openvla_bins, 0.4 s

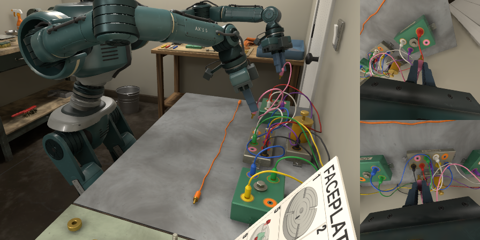R 208 -40 794, 45 83 33, 16 -44 89, 11. L 392 -197 1081, 19 98 4, 90 -19 38, 12. Base. Camera 484, 0 -90 -44

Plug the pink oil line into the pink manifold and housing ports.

132 175 152 122 142 99 1 142 171 146 99 134 113 0 128 128 128
